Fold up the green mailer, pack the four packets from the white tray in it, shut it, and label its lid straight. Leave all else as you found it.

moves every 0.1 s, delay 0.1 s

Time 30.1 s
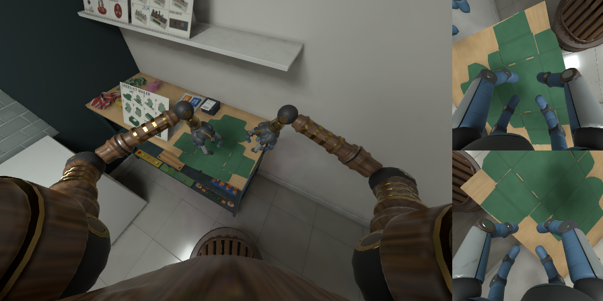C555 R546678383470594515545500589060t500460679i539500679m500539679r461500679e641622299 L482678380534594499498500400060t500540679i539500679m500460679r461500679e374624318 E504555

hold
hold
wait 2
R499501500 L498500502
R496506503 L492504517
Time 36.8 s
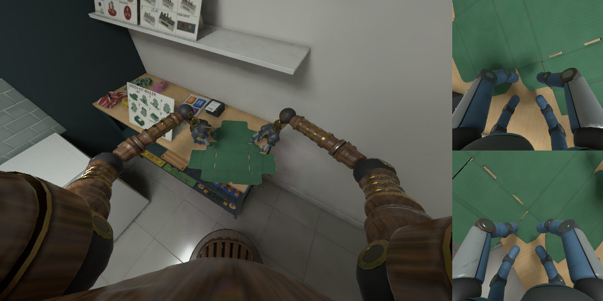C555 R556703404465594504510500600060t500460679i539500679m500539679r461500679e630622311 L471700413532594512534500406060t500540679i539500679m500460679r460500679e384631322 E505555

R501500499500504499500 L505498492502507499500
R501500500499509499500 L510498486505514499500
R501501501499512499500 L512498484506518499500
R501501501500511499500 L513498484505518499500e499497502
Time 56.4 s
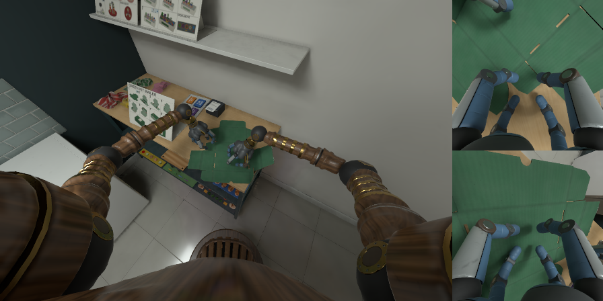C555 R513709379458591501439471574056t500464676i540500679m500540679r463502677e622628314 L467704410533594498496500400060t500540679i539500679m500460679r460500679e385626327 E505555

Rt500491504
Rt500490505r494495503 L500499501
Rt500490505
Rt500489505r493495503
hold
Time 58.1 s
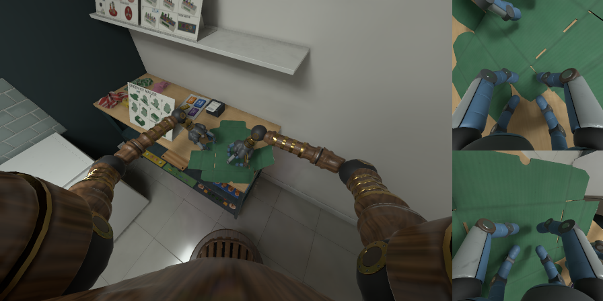C555 R513709380459591501439472574058t500462678i540500679m500540679r463499678e622628314 L471708411551586497496500400060t500540679i539500679m500460679r459500678e387633321 E505555

Rr486497503 L499496499499500480500
Rr486497504 L499493499500500480500
L499492499500500480500r505500500
L500493499499500479500
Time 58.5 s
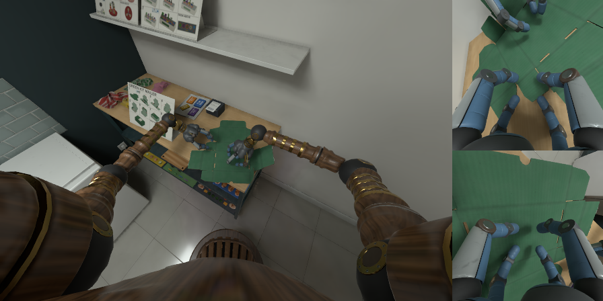C555 R513708380459591501439472574058t500462679i540500679m500540679r462499679e622627315 L469704411575567497496500400060t500540679i539500679m500460679r455500680e387640315 E505555

Rt500484505r486498504 L502495499499500480500r509499499e513510499
L505496498499500481500r511500498e514508502
Rt500484504r486499504 L509496497499500485500r511501498
Rt500485504r486500504 L514495496r510503498
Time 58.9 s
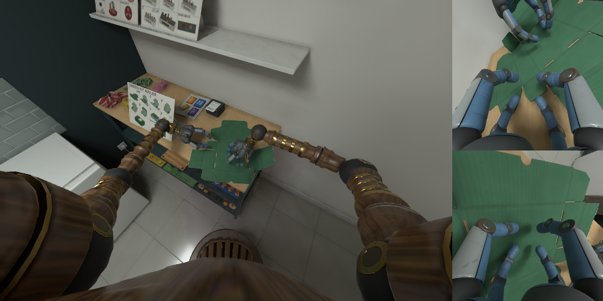C555 R513708380460592501439472574059t500461679i540500679m500540679r461497679e622627314 L467701412589545497497500400060t500540679i539500679m500460679r459497679e391644313 E505555

Rr486501504 L520494496500501499500r504504500
Rt500486504r485502504 L523491496500501505500r496505503
Rr485503504 L525490496500500509500r489505506
Rt500486504r485503504 L527490496500500512500r483506508
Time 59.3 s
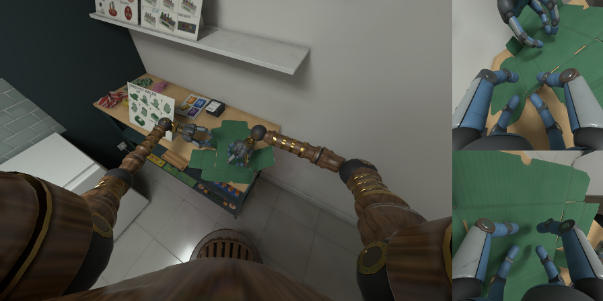C555 R513708380460592501439472574059t500461678i540500679m500540679r461497678e622627315 L473697411588548497496501400060t500540679i539500679m500460679r477497672e392645313 E505555

Rr485503504 L529491496500500515500r478506510e495487512
Rt500486505r485504505 L532493497500500517500r480504507e497481519
Rt500486505 L532494498501500517500r489501503e501479524
Rr485504505 L534499498501500517500r494500501
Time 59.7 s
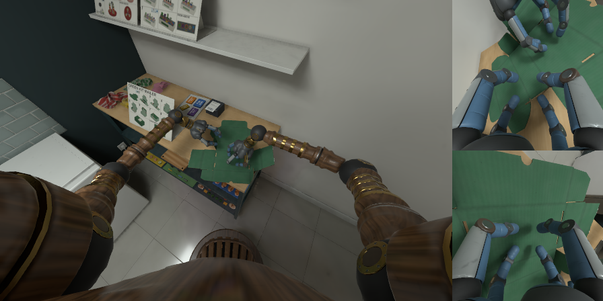C555 R513709380460591501439472574059t500462678i540500679m500540679r461498678e621628314 L485694410574568497496500400060t500540679i539500679m500460679r455503681e389639317 E505555

L533506498501500516500r499499500
Rr484504505 L532514498501500515500r501498499
Rr484505505 L528519498501500511500r504498499
L521520499501500505500r505497498
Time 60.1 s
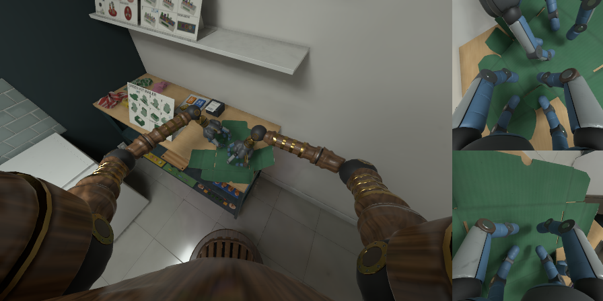C555 R513709380460591501439472574058t500462678i540500679m500540679r461499678e621627314 L498699410555583497496500400060t500540679i539500679m500460679r453502681e394632328 E505555

Rr484505506 L508510499500500502500r505498498
L493492499r504498498e494493502
L482477499r503499499
L476473497r503499499
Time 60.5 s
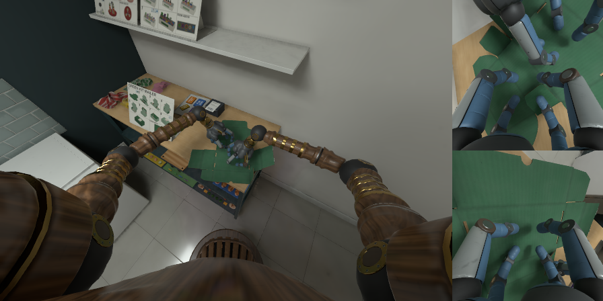C555 R512708380459591502439472574058t500462678i540500679m500540679r461500678e621627314 L500701409552585497496499400060t500540679i539500679m500460679r458500679e397631331 E505555

L473473493r502500500
Rr483504505 L469473490
L467477484500500499500e471495483
L468485477500500498500r500501500e471500477
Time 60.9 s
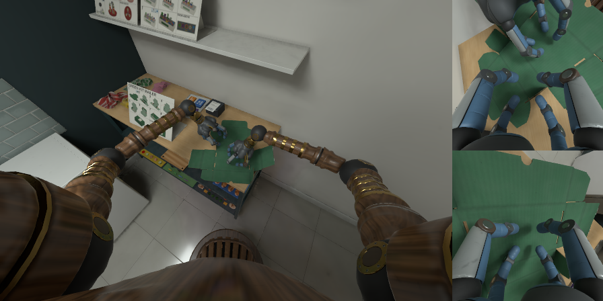C555 R513708380459591502439471574058t500462678i540500679m500540679r461500679e621628314 L487687406553585499497500400060t500540679i539500679m500460679r461499679e387628326 E505555

L470493469499501498500e473507470
L473501463499501497500e476513463
L474506460499501496500e478516458
L475508459498501496500e480516456
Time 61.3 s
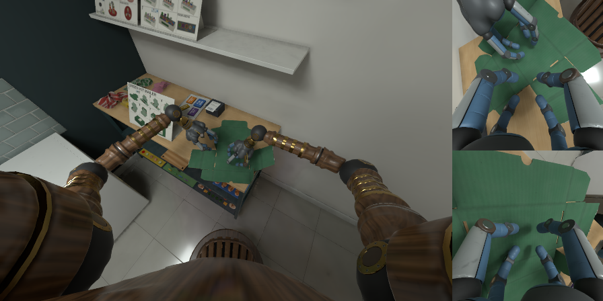C555 R513708380460591502439472574059t500461678i540500679m500540679r461500679e622628314 L474685392556583499496501400060t500540679i539500679m500460679r461500679e374631312 E505555

Rt500487504 L476508458498501496500e483515455
L477509458499501496500e485513453
Rr482504505 L480514459499501496500e489514452
L485519460498500495500e495516453
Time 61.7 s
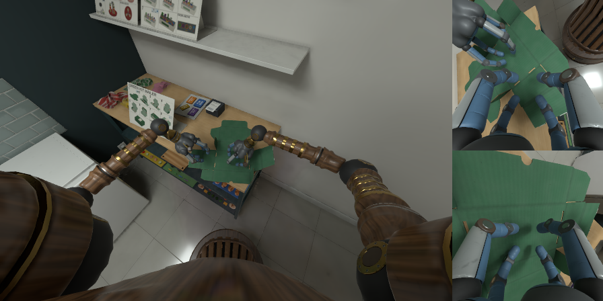C555 R513708380460591502439472574059t500461678i540500679m500540679r461500679e622628314 L465688376561580499496501400060t500540679i539500679m500460679r461500679e365638290 E505555

Rt500487505 L491524460498500494500e499516454
L495528460499501493500
L498523470499501494500
L500511486
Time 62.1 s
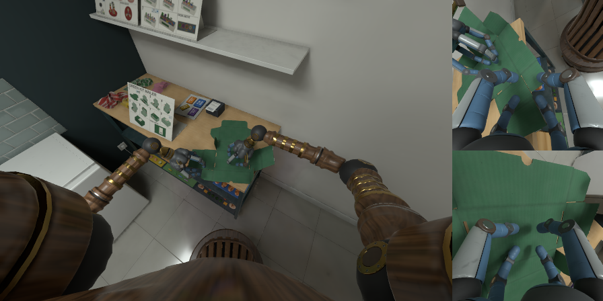C555 R513708380460591502439472574058t500462678i540500679m500540679r461500679e622628315 L460699357569573498497501400060t500540679i539500679m500460679r461500679e364645268 E505555

hold
hold
hold
Rt500486504
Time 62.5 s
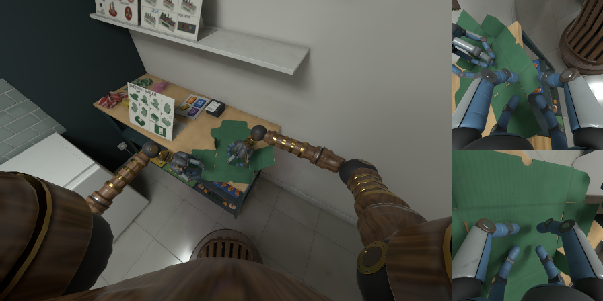C555 R513709380460591501439472574058t500462678i540500679m500540679r461501679e621627315 L460701355569572497496500400060t500540679i539500679m500460679r461500679e365647264 E505555

Rr482503505 L500501500500500499500
L500507502500501496500
L500514504499502491500
Rr481502505 L501519504499502488500
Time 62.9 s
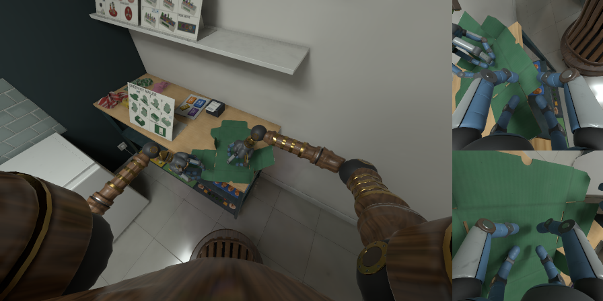C555 R513709381460591502439472574058t500462678i540500679m500540679r461501679e621628315 L460703356573569496495500400060t500540679i539500679m500460679r461500679e366647264 E505555

L503521503499502487500
L510516501499501488500
L515509499499500490500
R499511498 L515500498500500493500
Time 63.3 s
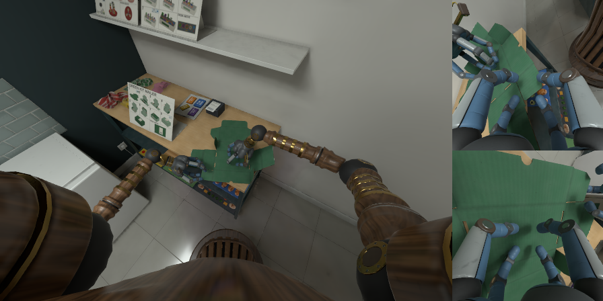C555 R513708380460592502439472574059t500461678i540500679m500540679r460500679e622627315 L463709357583555494493500400060t500540679i539500679m500460679r461500679e374654263 E505555

L512492499500500495500
L508485499500500495500
L504481499499500494500
L505479499
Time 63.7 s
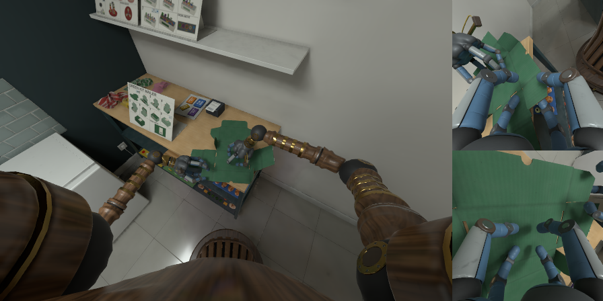C555 R513708380460591502439472574059t500461678i540500679m500540679r460500679e621627315 L468705356589546493493500400060t500540679i539500679m500460679r460500679e378657262 E505555

L510479499500500500500r501500500
Rt500487504 L518479499501500508500e489491508
L526481498502500515500e484485518
L531485497502500518500r503500499
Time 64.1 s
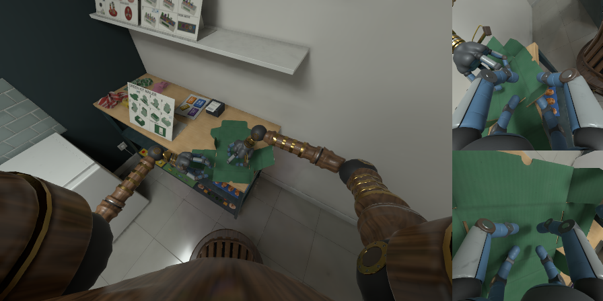C555 R513708380460591502439472574059t500461678i540500679m500540679r460500679e622628315 L474696356586551494493500400060t500540679i539500679m500460679r458500679e376655263 E505555

L532490497501500519500
Rt500488504 L534496497501500519500r504500499
Rr480502506 L535502497502500518500
L534510497502499516500
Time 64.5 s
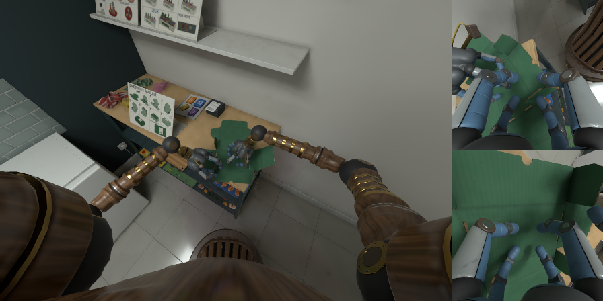C555 R513709380460591502439472574059t500461678i540500679m500540679r460500679e622628315 L487694355567574494492499400060t500540679i539500679m500460679r460500679e372649278 E505555

L532516497502499513500
L526520497501500509500
L516518498
L500501499501500501500
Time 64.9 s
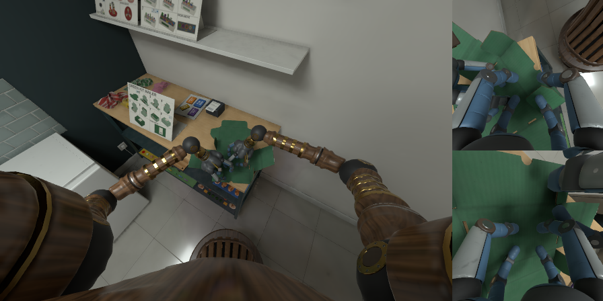C555 R513709380459591502439471574059t500461678i539500679m500540679r461500679e621628315 L499702354553585495492499400060t500540679i539500679m500460679r462500678e379650292 E505555

L487482500
L479471499500500499500r499500500
L476468496499500497500
L474466494499500495500r498500500
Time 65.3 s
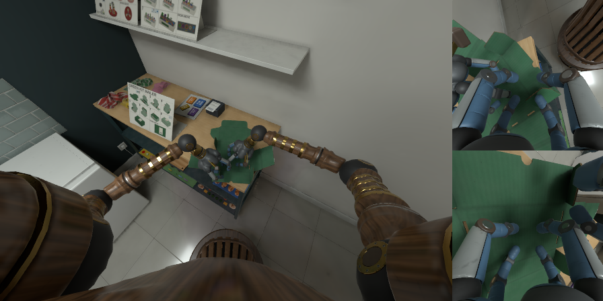C555 R513709380459591502439471574059t500461678i539500679m500540679r460500679e621628314 L493694354554584496493500400060t500540679i539500679m500461679r462500678e377648291 E505555

L476468490499500493500
L484477487499501489500
Rr479502505 L493488485498501486500
L500496484498500483500
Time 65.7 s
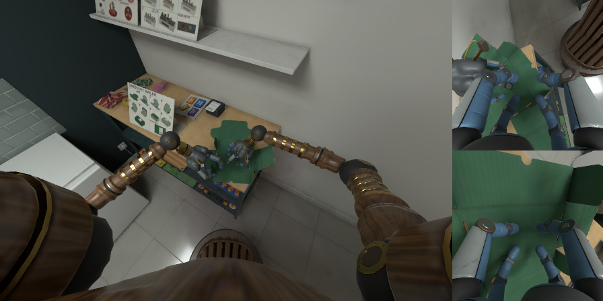C555 R513709380459591502439471574059t500461678i539500679m500540679r460500679e622628315 L485682349564576496493500400060t500540679i539500679m500461679r461500678e369646281 E505555

L505501484498500482500
L507503483498501481500e507513463
L508503483498501481500e502506470
L507506486498500483500e496499478
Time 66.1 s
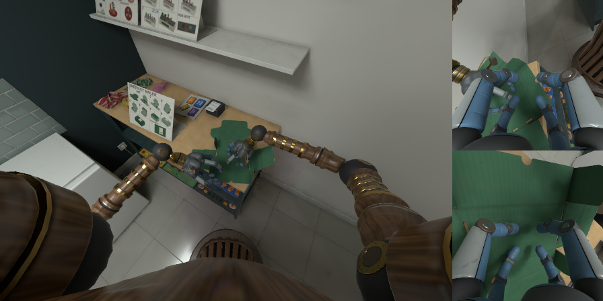C555 R513709380459591502439471574059t500461678i539500679m500540679r460500679e622628315 L488681342583556494493500400060t500540679i539500679m500461679r460500678e370652263 E505555

L505510488499500486500e495497486
Rt500489504 L503517493499500490500e495497495
L503524498499500493500e495496504
L502529502e493492514
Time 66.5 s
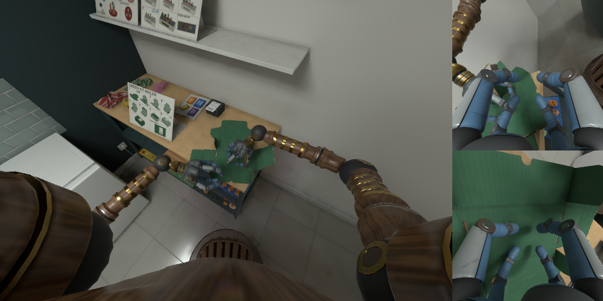C555 R513708381459591502439471574059t500461678i539500679m500540679r460500679e622628315 L490685338591540494493500400060t500540679i539500679m500461679r460500678e369651256 E505555

L501531504e491490519
L500520503e494493514
Rt500489504
Rt500489504
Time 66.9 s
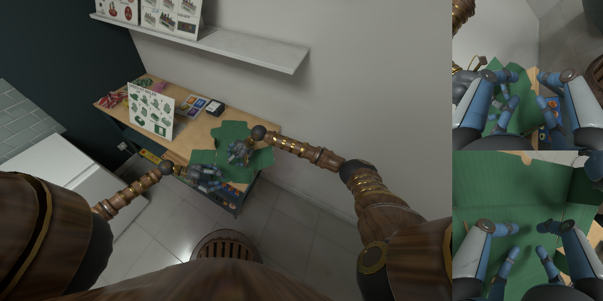C555 R513708380460591502439472574059t500461678i539500679m500540679r460500679e622628315 L491696339593537493493500400060t500540679i539500679m500461679r460500678e366648262 E505555

hold
Rt500489504
Rt500489505 L501500505
Rr478501505 L501500509
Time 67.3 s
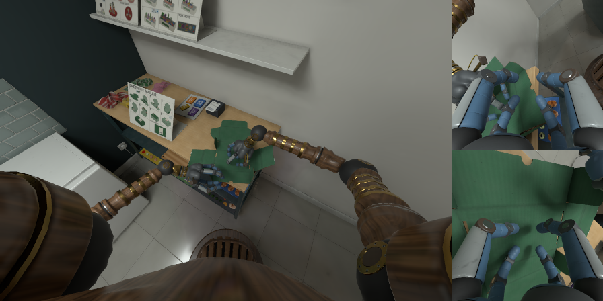C555 R513709381460591502439471574058t500462678i539500679m500540679r460500679e621628315 L491696339593537493493500400060t500540679i539500679m500461679r460500678e366647262 E505555

L501498510
Rt500488504 L501495510
L501491510
Rr479500505 L501487511
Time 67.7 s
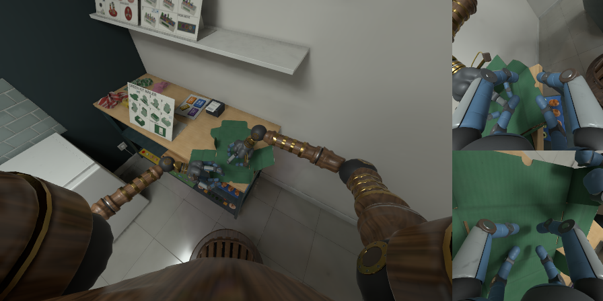C555 R513708380460591501439472574058t500462679i539500679m500540679r460501679e621627315 L491695343592537493493500400060t500540679i539500679m500461679r460500678e367648265 E505555

Rt500488504 L501485513
Rr479500505 L501484516501500500500r500497501
Rt500487504r479499505 L502484519r500495501
L502485521
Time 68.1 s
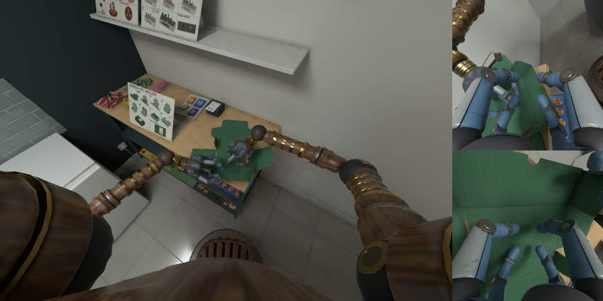C555 R513708381459591502439471574058t500462678i539500679m500540679r459501679e621628315 L491688349592538493493499400060t500540679i539500679m500461679r460504679e366647270 E505555

Rr480499505 L502488523r500493500
L502491525r499492500
L502494525e506498522
L502497526r496491501e507499522
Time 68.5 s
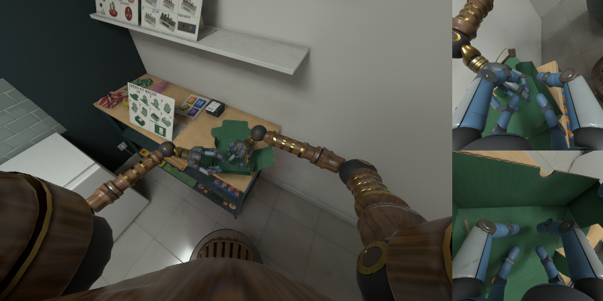C555 R513708381459591502439471573058t500462678i539500679m500540679r459501679e622628315 L492683359592538493493499400060t500540679i539500679m500461679r464503678e368645278 E505555

Rt500486503r481498505 L503500526r494492501e510501521
L503500525r493493501e510501519
L502490521r492495502
Rr481499506 L501479518501500498500r492497502
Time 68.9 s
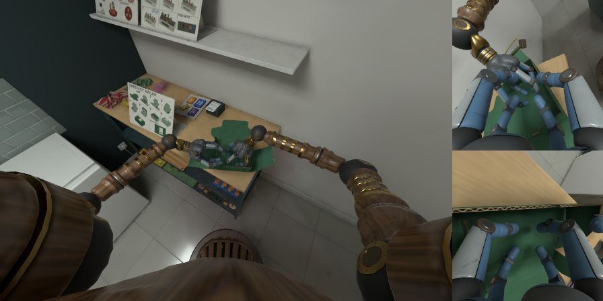C555 R513708381459591503439471574059t500461678i539500679m500540679r459500679e622628315 L493682368592538493493499400060t500540679i539500679m500461679r464497678e370644287 E505555

Rt500487504 L501477523
L502482531501500498500r500504500e508492527
Rr482499506 L504489541r503505499e513491535
L505495548e519490540
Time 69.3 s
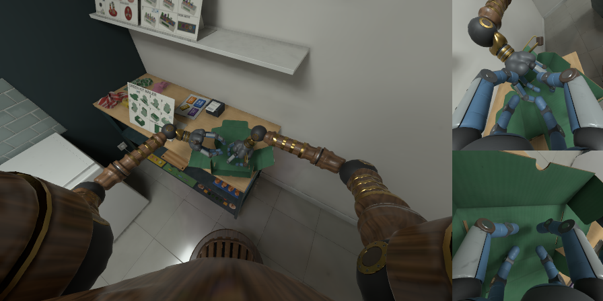C555 R513708381459591503439470574059t500461678i539500679m500540679r459500679e622628314 L493673382593536493492500400060t500540679i539500679m500461679r457497680e372641297 E505555

L505499551500499500500r502502499e523489542
L505501552e526488541
Rt500487505 L505507551e530489540
L505513549e534489540
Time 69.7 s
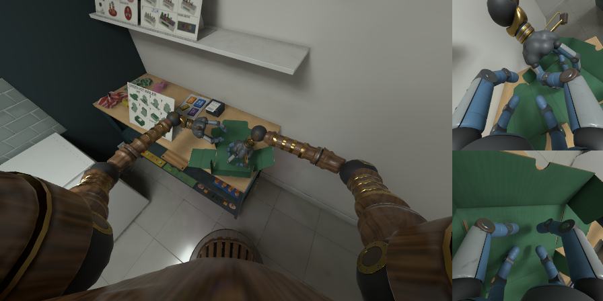C555 R513708380459591503439471574059t500461678i539500679m500540679r460500679e622628314 L495673404593536492492500400060t500540679i539500679m500461679r460500679e381636315 E505555

L505519546501499501500e537489537
Rt500487504 L505524542501499502500e541489535
Rr482498505 L504528532e540493528
L503531521e536497519
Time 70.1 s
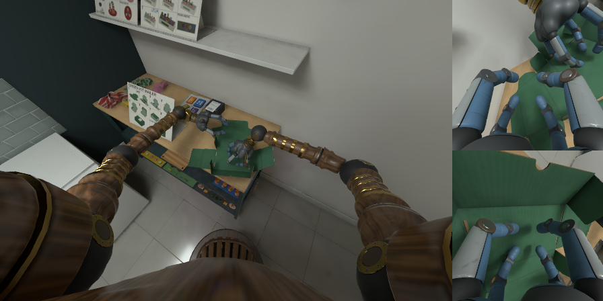C555 R513708380459591503439471574059t500461678i539500679m500540679r460500679e622628314 L497681423593536492491500400060t500540679i539500679m500460679r460500679e397630331 E505555

Rr483498505 L501535508e529502510
L500534499
L499523496
hold
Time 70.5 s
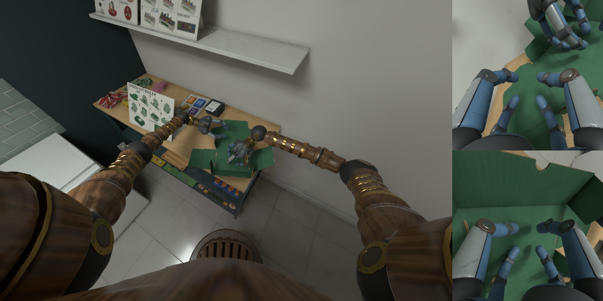C555 R513708380459591503439471574059t500461678i539500679m500540679r460500679e622628314 L497695426593536492492500400060t500540679i539500679m500461679r460500679e410631337 E505555

L500501499
hold
hold
hold
L500499495
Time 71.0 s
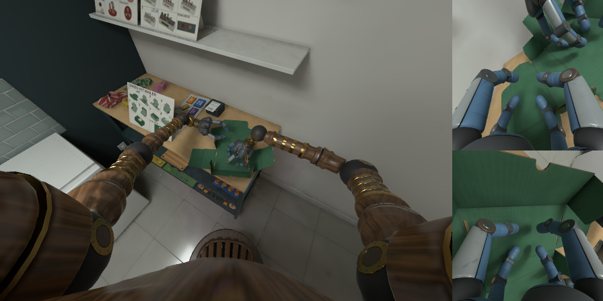C555 R513708380459591503439471574059t500461678i539500679m500540679r460500679e622628314 L497696426593537493493500400060t500540679i539500679m500461679r460500679e411632336 E505555

Rr484497505 L500499491
L500497489500501501500
L500493489
L500489489
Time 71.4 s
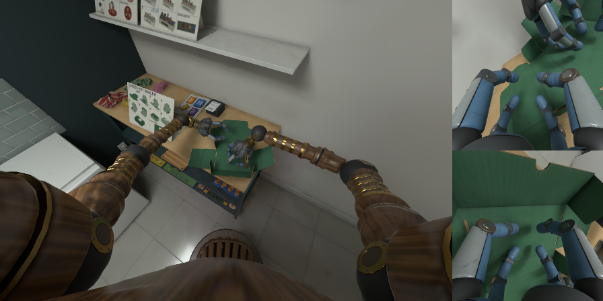C555 R513708380459591503439471574059t500461678i539500679m500540679r460500679e622628314 L497696424592538493492500400060t500540679i539500679m500461679r460500679e407633334 E505555

L500486487501501499500r501502500
L499484483503502499500r501505501
L498484479504502499500e479504485
Rt500488504r484497504 L498486476506502499500e479505483
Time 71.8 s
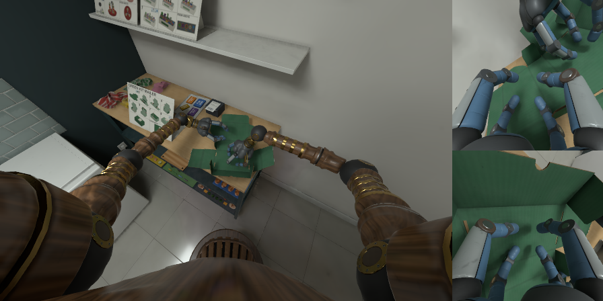C555 R513708380459591502439471574059t500461678i539500679m500540679r460500679e622628313 L497690418592538492490504401060t500540679i539500679m500461679r459495679e400635328 E505555

L499487475507503498500r501507500e482507481
L499490474507504498500r501508499
L499493473507504498500r501509499
L499495472507503498500r499510500
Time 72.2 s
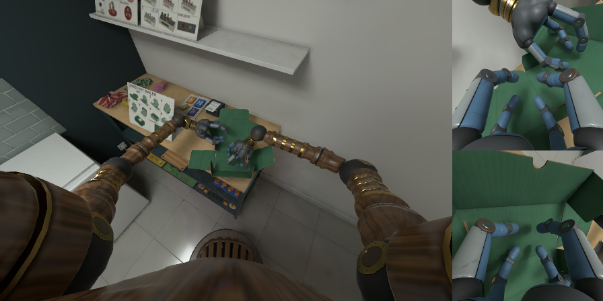C555 R513708380459591501439471574059t500461678i539500679m500540679r460500679e622628314 L496684409592537493486516402060t500540679i539500679m500461679r462495679e390638320 E505555

Rt500489504 L499498471507503498500r498510500
L499501471507504498500r496510501e491511479
Rr483496504 L500503473507504498500e493510480
L500506475507503498500r494508501e497512480
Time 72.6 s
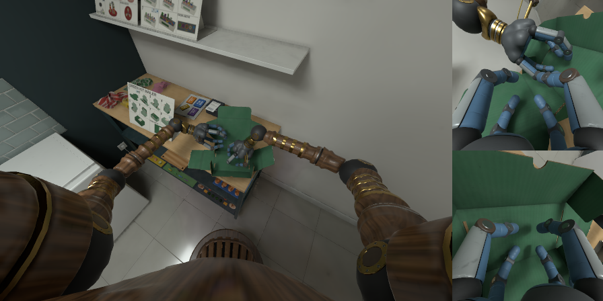C555 R513708380459591501439471574059t500461678i539500679m500540679r460501679e622628314 L495682398593537493481530406060t500540679i539500679m500461679r465500678e385642310 E505555

L500508478506503497500r493506501e499512481
Rt500489504 L500507486r492505501e502508490
L500505494499501499500r491505502e503504498
L501504498r490504502
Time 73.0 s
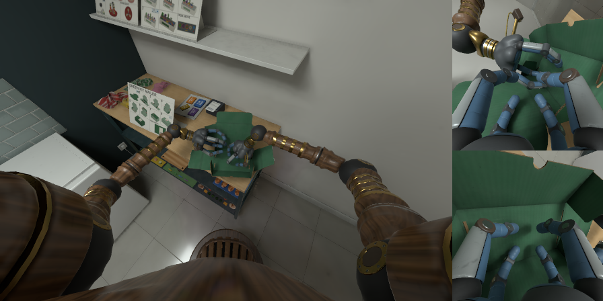C555 R513709380459591501439471574059t500461678i539500679m500540679r460501679e621628315 L494683390593536494478540411059t500540679i539500679m501461679r465502677e382646302 E505555

Lr490504502
R500510499t500490504r483495504 Lr489504502
R499500499 Lm499499500r488504503
R498488498501501501500 Lr488504503
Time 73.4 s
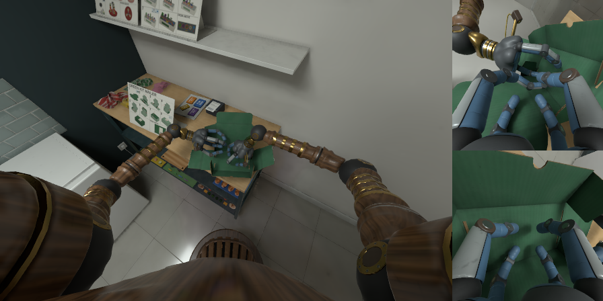C555 R513708380459591501439472574060t500460679i539500679m500540679r459500679e621628315 L494683390593537493478540411059t500540679i539500679m500461679r464501678e382646302 E505555

R500476496t500493502e509492499 Lr487503503
R503465493500501503500t500504498r500501500e514488498
R506458489500501505500t500508497r512503497e518489492 Lr486504503
R508456486500501506500r514504496e520492487
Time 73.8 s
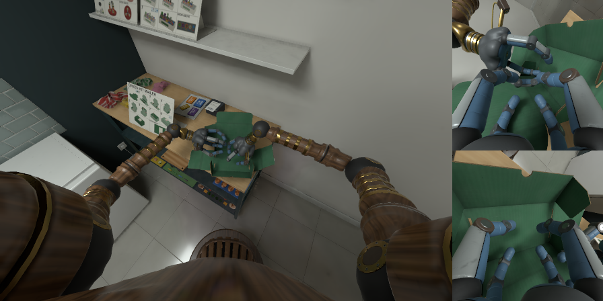C555 R513699378458591502440470574067t500453681i539500679m500540679r445496683e625624313 L494683389593537493478540411060t500540679i539500679m500460679r463500678e382646301 E505555

R510461485498502507500t500504499r511502497e519495485 Lr486504502
R509469484496505507500 L501505499
R509478483493508507500 Lr487504502
R509487482491510508500
